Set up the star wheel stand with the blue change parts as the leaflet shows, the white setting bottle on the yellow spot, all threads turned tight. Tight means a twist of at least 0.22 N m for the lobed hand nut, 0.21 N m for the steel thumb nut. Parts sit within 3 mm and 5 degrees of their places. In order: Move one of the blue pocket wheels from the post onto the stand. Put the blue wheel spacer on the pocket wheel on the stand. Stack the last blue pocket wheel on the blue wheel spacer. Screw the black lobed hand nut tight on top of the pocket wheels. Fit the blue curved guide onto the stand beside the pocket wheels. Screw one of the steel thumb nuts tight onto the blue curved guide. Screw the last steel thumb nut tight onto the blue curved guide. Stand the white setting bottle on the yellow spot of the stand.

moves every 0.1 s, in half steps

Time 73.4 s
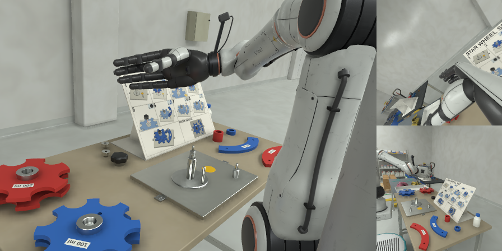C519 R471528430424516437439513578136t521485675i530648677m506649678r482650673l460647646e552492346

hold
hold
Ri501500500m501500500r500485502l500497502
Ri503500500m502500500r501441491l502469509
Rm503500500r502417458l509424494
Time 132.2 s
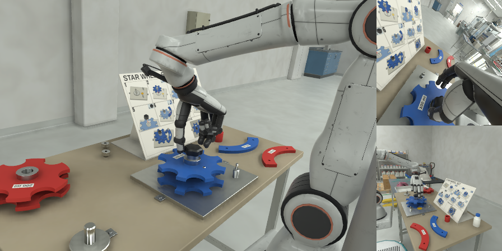C519 R514582450500600499571500571073t522517677i534611678m509611678r486557594l470556585e582492375

R522498539t500509499
R533498530t499510499
R543498518t497510499
R546498505t493510499
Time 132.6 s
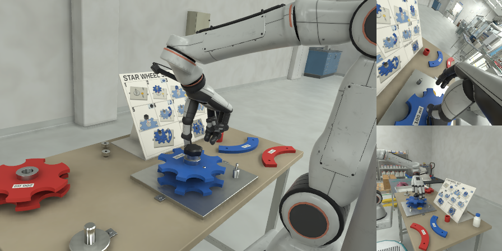C519 R520582456499600499571501570066t530524676i534611678m509611678r486557594l470556585e583492374

R547500488t491505500
R542502476t489500500
R535504464t487494500
R522502458t490489501
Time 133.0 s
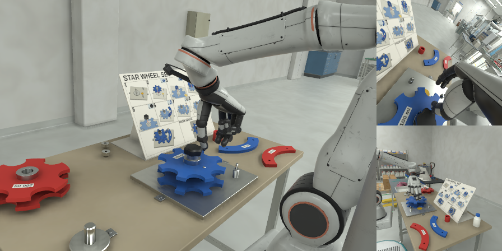C519 R529582451499600500571501570055t519535675i534611678m509611678r486557594l470556585e590494368

R506502454t494486501
R492502454t498484501
R480502459t502485501
R471502469t505490501
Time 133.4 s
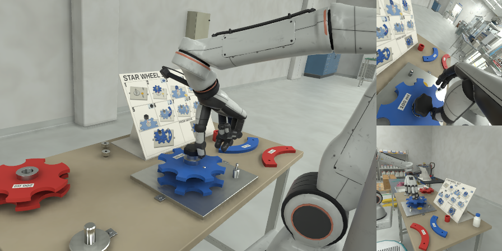C519 R526582443500600501571500571072t515518676i534611678m509611678r486557594l470556585e595495367

R464502482t506495501
R460500493t506500500
R461500508t504505500
R467500514t502506500
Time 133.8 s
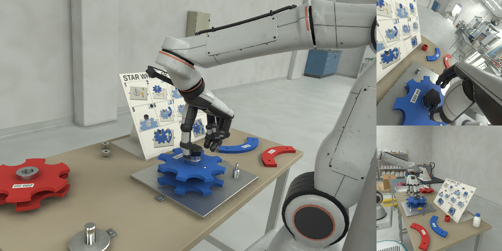C519 R518582442501600500571500571072t521517677i534611678m509611678r486557594l470556585e589493372

R483500510t501506500
hold
Rt502505500
Rt502506500
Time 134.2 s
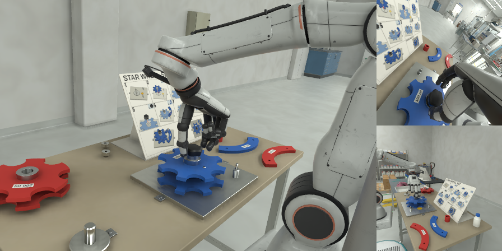C519 R516582443500600500571500571071t521519677i534611678m509611678r486557594l470556585e586493373

R499500498t501502500i500496500m500496500
R492500492t501500500i500490500m500490500
R487500486i500488500m500488500
R491500489t500499500i500487500m500488500
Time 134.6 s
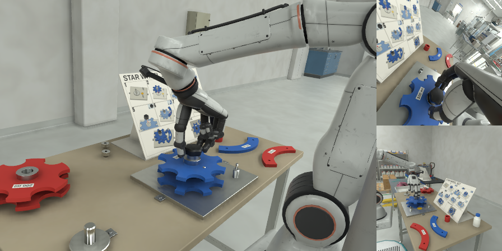C519 R514582441500600500571500571059t522520677i534600678m509600678r486557594l470556585e586493374

Rt500504500i500499500m500500499
Rt500513499i499498499m500498498r500501497l500500498
R500500500499506502500t501522497i499493498m499493497r500500496l501500496
R500500500500528500500t502528494i498487496m499488496r500500496l501501496
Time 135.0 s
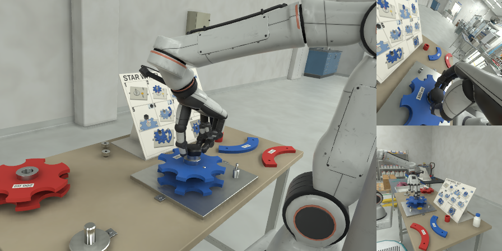C519 R514582441500600500574500567046t521531676i534598678m509599677r486557591l470556582e585492374

R501500498500552500500t502521495m499488496r500500496l501501496
R502500499500570500500t503524495i498484497m500484496r500500496l501501496
R503500497498568499500r500501496
R501500496498542499500t506524495r500501496l500501497
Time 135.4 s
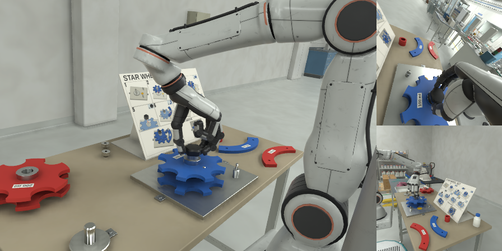C519 R514582441500600501596500528044t517532676i535596678m509598678r486557586l470557577e573492379

Rt508525494i497486496r500501496l500501497
hold
Rt509525494r500501497l500501497
R501502496498506501500
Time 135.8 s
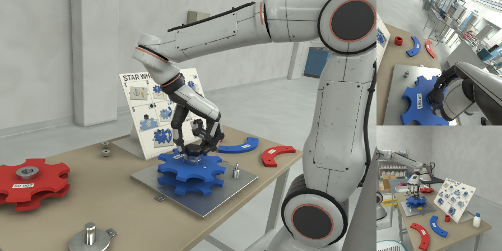C519 R514582441500600501596500526044t518532676i535596678m509598678r486558581l469559573e571492380

R501502496498518501500t510525494r499502498l500501498
R501502496499530502500
R501502496500540500500
R502500494498540499500t512525494m499485495r500502499
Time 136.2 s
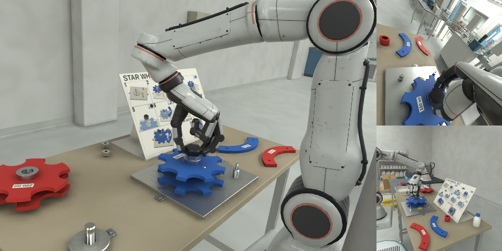C519 R514582441500600501600500505043t516532676i536596678m509598678r486560580l469559572e568492383

R502500494498528501500
hold
R500500500t514525494i496485496
hold
Rt510517497i498490498m499491497
R500498500t502504500i500497500m500498500
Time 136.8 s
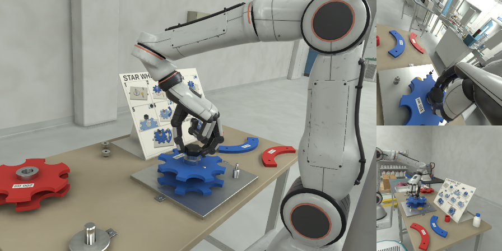C519 R514582440500600500600500498044t517532676i534597678m509597678r486561580l469559572e566493384

R500490500t500499500i501500500m500501500
R500466500t500499500i500501500m500501500
R503446505500502500500t500498499i500501499m500501499
R512452516500504500500t500498500i500502500m500502500
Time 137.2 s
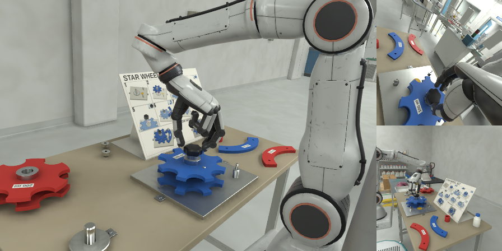C519 R514576440500600500600500496047t517530676i535599678m509598678r486561580l469559572e567493383

R524472532500506500500t502493500i500508500m500509500r500497504l501498505
R544486558500512500500t503492501i499510500m500511500r500496505l500498505
R559496579500518500500t503495501r500498508l501498508
R568506591501522498500r500499505l501499506
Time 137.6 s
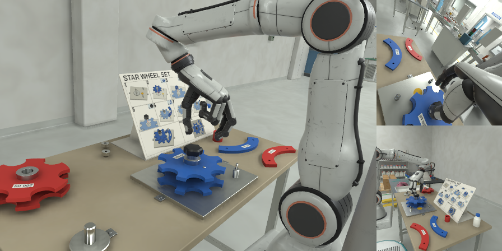C519 R522572452499600500599501487065t520522676i534609678m509609678r486558586l469557578e567493386

R570514594501524498500t501500500i499501500l500500504
R571518594501528498500r500500503l500500502
R571522594502530499500t501500500r500500503l500500502
R571528594502532499500r500500503
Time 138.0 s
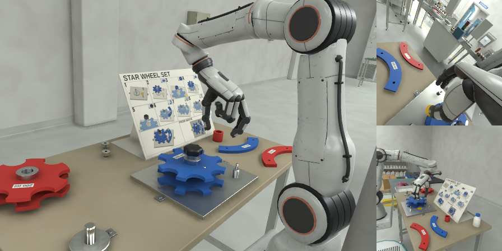C519 R537576472499600499594500467066t521522676i533610678m509610678r486557591l469556583e563495396

R571532594502532499500r500500503l501499502
R570534592502530499500
R570538592505530497500
R567542587504530499500
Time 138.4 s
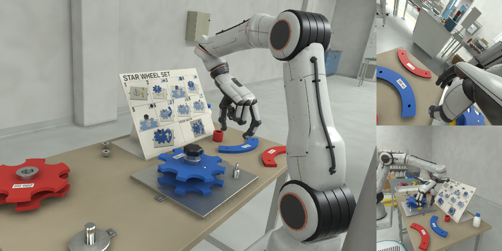C519 R552583493499600499583500445066t521522677i533610678m509610678r486557593l470555585e561501414

R565544586502528499500
R563548582502522499500
R553548571504516499500
R539538552504512499500
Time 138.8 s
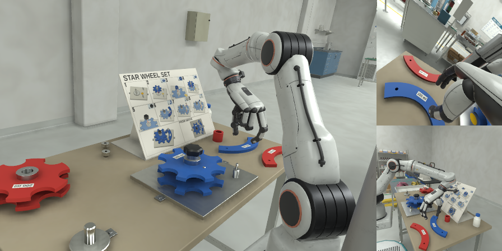C519 R565594511500600498572499430066t521522677i533610678m509610678r486557593l470555585e563512433

R526528534504508499500
R516516519
R508508510
R501500502502500501500
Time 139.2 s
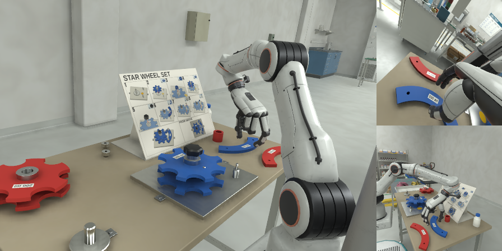C519 R569599516500600500569500428066t521522677i533610678m509610678r486557593l470555585e564517438

hold
hold
R501498498
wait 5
R499496496
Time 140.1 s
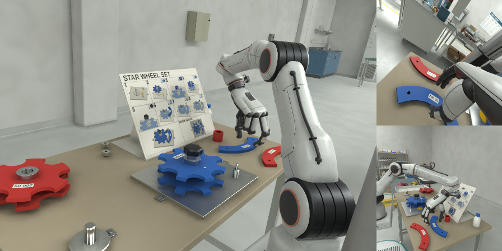C519 R569599517500600500569500427066t521522677i533610678m509610678r486557593l470555585e564516438

hold
hold
hold
R499506498t500504500i500496500m500496500
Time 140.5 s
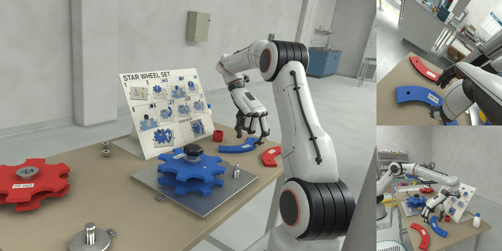C519 R569598516500600500569500427066t521522677i533610678m509610678r486557593l470555585e564516438

R497514497t500505500i500495500m500495500
R495522496t500505500i500495500m500495500
R497524497t500504500i500495500m500495500
R499520498t500504500i500495500m500495500
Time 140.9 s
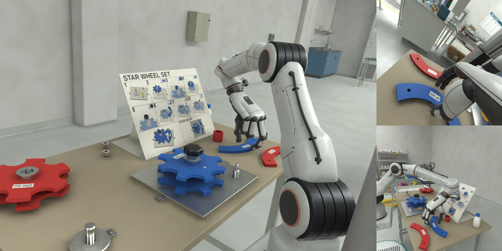C519 R568603516500600500569500427054t521528677i533603678m509604678r486557593l470555585e563517439

R499516498t500504500i500495500m500496500
R499512498t500504500i500495500m500496500
R501508498t500504500i500495500m500496500
Rt500504500i500495500m500496500
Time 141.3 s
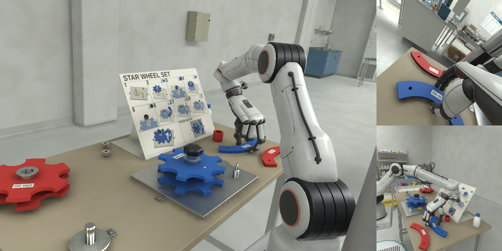C519 R568605516500600500569500427045t521532677i533598678m509598678r486557593l470555585e563517439

Rt500505500i501500500m500496500
Rt500505500i500501500m500495500
Rt500506499i500496499m500498499
Rt501516496i499490498m500494497r500500497l500501497
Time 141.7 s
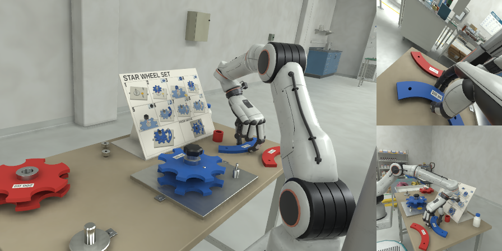C519 R568605516500600500569501427040t521534677i534596678m509596678r486557593l470556585e563517439

Rt502527493i498486497m499489496r500500496l501500496
Rt502529492i498486497m499487496r500500496l501501496
Rt503529492i498485496m499486495r500500496l501501496
Rr500500496
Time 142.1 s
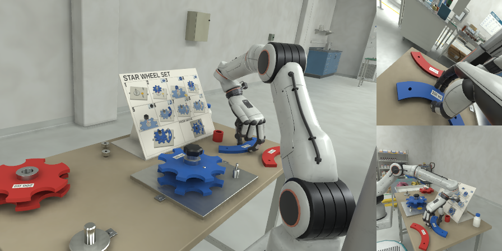C519 R568606516500600500569500427038t521536676i534595678m509595677r486557587l470557579e563517439

Rr500501496l500501497
Rr500501496l500501497
hold
R501500498r499501496l500501497
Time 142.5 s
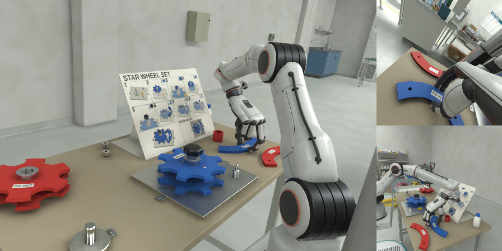C519 R568606516500600500569500427038t521536676i534595678m509595677r486558583l470558575e563517439

R501488498
R499472496r499502498l500501497
R494456486500488500500
R486448475500474500500r500502499
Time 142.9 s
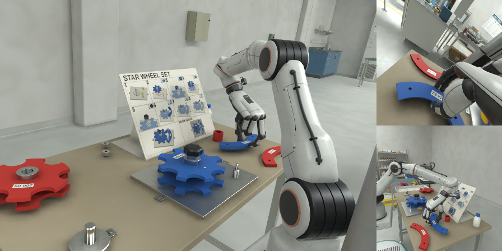C519 R567599515499600500573500432038t521536677i534595678m509595677r486560580l469559572e563515437

R473448462501460498500
R468454452501450498500
R463462444500444500500
R465470447500444500500
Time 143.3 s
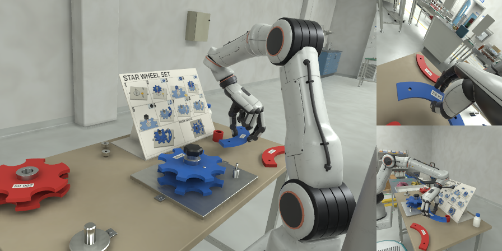C519 R560591504500600500594501465038t521536677i534595678m509595677r486561580l469559572e562504420

R466474449500442500500
R468476450500444500500
R466480449500444500500
R468484452500444500500
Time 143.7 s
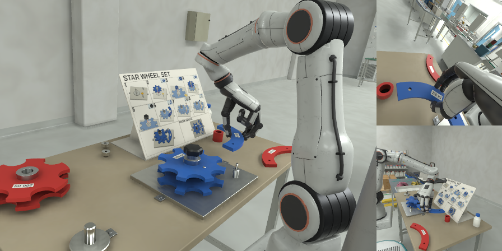C519 R553587494500600500600500508038t521535677i534595678m509595677r486561580l469559572e565495400

R468484450500442500500
R468486450500444500500
R465490447500444500500
R463494444499444502500
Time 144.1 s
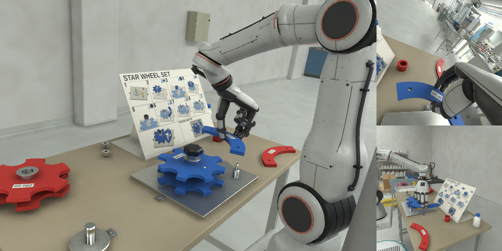C519 R546585483500600500587500550038t521535677i534595678m509595677r486561580l469559572e573492382

R463498440499446502500
R462504442499450502500
R468510452499462502500
R477512464499474502500
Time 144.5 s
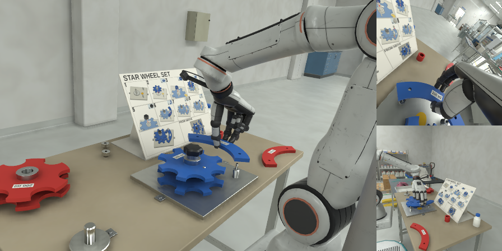C519 R538587471500600501565499576038t521535677i534595678m509595677r486561580l469559572e584493369

R486510477499486502500
R493504488499494502500
R497502495
hold
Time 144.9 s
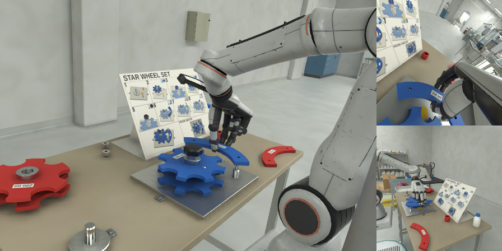C519 R537589469500600501561499579038t521535677i534595678m509595677r486561580l469559572e586493366

R502498501498500501500
hold
hold
R500498500
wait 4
R501500502
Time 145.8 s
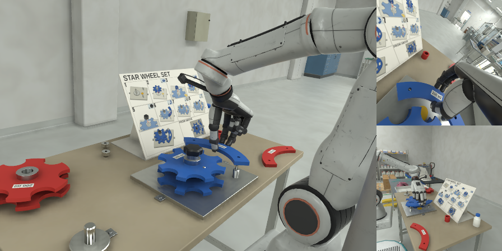C519 R537589469499600500561500579038t521535677i534595678m509595677r486561580l469559572e586493366

hold
hold
hold
R499508502499502502500
R499518504499502504500
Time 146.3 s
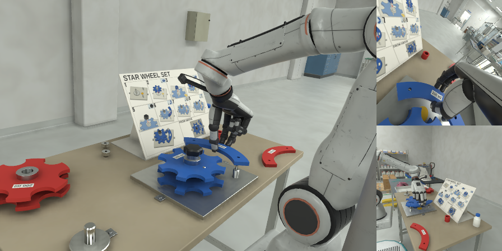C519 R537589469499600500562501579038t521535677i534595678m509595677r486561580l469559572e586493367

R501526502
R502526501499500502500
R500524500
R500518500
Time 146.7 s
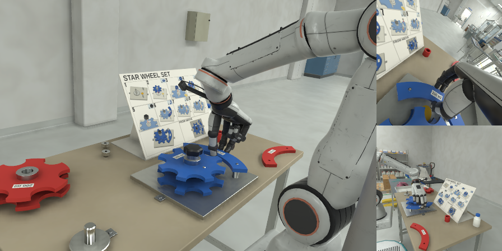C519 R537595470498600499562502578038t521535677i534595678m509595677r486561580l469559572e584493368

R500508500
hold
hold
Rt501515497i499493498m500494498
R500496500t499500500i500499500m500499500
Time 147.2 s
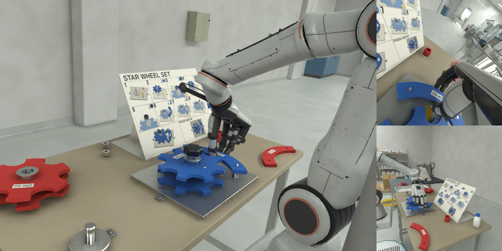C519 R537596470497600499562502578039t521535677i534595678m509595677r486561580l469559572e584493369

R500476500t500499500i500501500m500501500
R501450498t500499500i500502500m500501500
R498424491t500498500i500502500m500502500
R495412482t500494500i500508500m500508500r500498505l500499502
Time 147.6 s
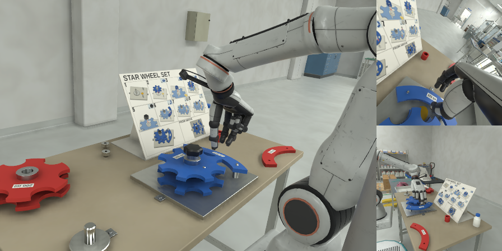C519 R536584468497600500562502578043t521533677i534597678m509597677r486560580l469559572e587493365

R485408463m500508500l501497508
R476418444499498498500t501496500i500506500r500496506l500498505
R463436425t501499500i500502500r500499508l501497505
R449454415l501498504
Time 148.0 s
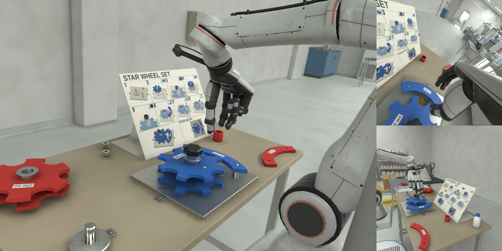C519 R530568455498600501562500579055t521528677i534604678m509604677r486557590l469555580e595495362

R431476419r500501505
R415494431496498501500r500500503l501500503
R399510451
R386518469496498501500l500501502
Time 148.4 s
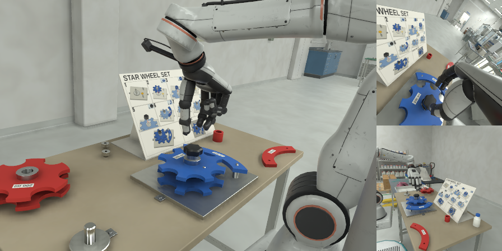C519 R511566442499600501561500579055t521528677i534604678m509604677r486557594l470555583e592494371

R380526490496496499500
R380530506
R381532519
R384534528
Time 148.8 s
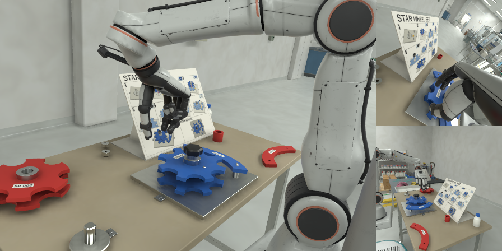C519 R485572443501600500560500580055t521528677i534604678m509604677r486557594l470555584e569492380

R386536537499496504500
R388536544
R394536547
R396540552501498502500
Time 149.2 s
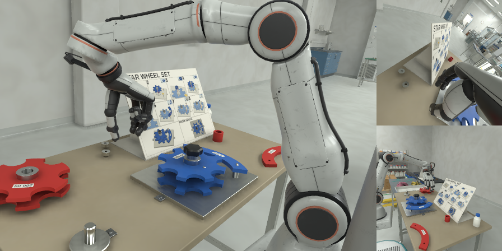C519 R461580453501600499559500581055t521528677i534604678m509604677r486557594l470555584e544499389

R401544558
R408548562
R425552560501498504500
R450552553
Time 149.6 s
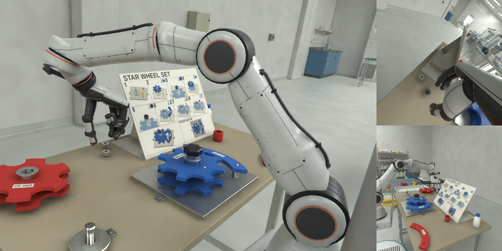C519 R442591465502600499558500581055t521528677i534604678m509604677r486557594l470555584e523512398

R480544542
R503536528
R512524516
R514514508501498502500
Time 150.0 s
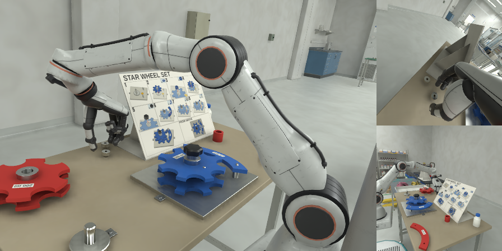C519 R442598470500600500558500582055t521528677i534604678m509604677r486557594l470555584e520516401

hold
hold
hold
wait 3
R504498499
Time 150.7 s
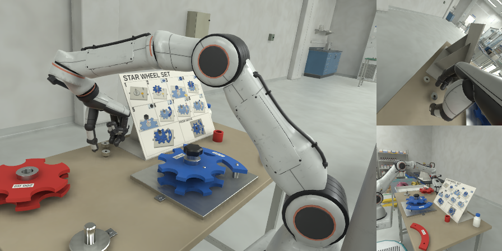C519 R442598470500600500557500582055t521528677i534604678m509604677r486557594l470555584e521515401

hold
R504498501
R504498501
hold
Rt500503500i500498500m500498500
R504506501t500505500i500495500m500496500
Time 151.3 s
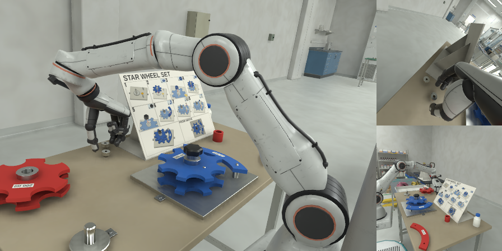C519 R443598471500600500557500582054t521529677i534604678m509604677r486557594l470555584e521515401

R506514502t500505500
R506520502t500504500i500495500m500496500
R506520502t500504500i500495500m500496500
R504522499t500504500i500495500m500496500
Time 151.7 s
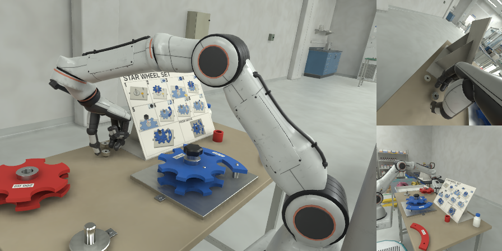C519 R443602471500600500557500582042t522535677i534597678m509598677r486557594l470555584e521515401

R504520499t500504500i500495500m500496500
R502512501t500504500i500495500m500496500
R502504501t500504500i500495500m500496500
Rt499505500i500495500m500496500
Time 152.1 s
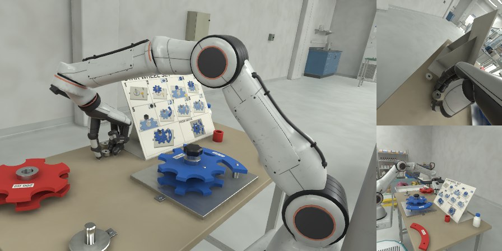C519 R444606471500600500557500582031t522539677i534591678m509593677r486557594l470555584e521516402

Rt500505500i500495500m500496500
Rt500505500i500495500m500496500
R504502501t500505500i500495500m500496501
Rt500501500i500500499m500496501
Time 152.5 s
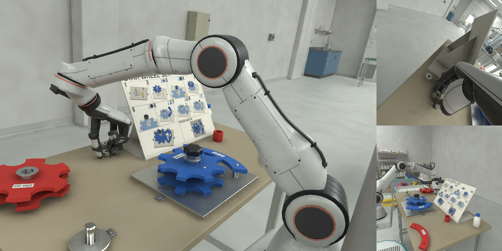C519 R443605471500600500557500582022t521543677i534586679m509588678r486557594l470555584e521515402

Ri500501499m500495500
Rm500494499
Rm500494499
Rt500508498i499499500m500498499
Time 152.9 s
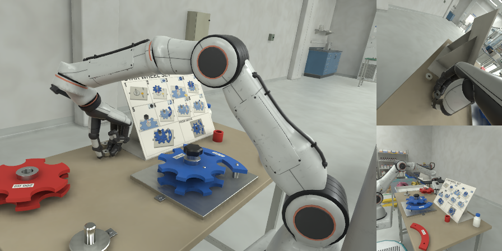C519 R444605471499600500557501582020t521543677i534587678m509582678r486557594l470555584e521515402

Rt501519495i498494498m500495497r500500497l501501497
R502502499502500499500t502528491i498489497m500491495r500500496l501501496
Rt503529490i498487496m499488494r500500496
Ri498486495m499487494r500500496l501501496
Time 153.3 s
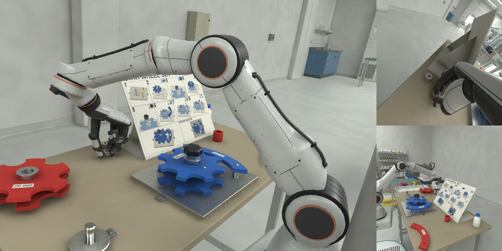C519 R443606471500600501557500582016t522547676i534587678m509582677r486557590l470556581e521515402

R504500501i498485495r500500496
Rr500500496l500501497
Rr499501496l500501497
R504498501
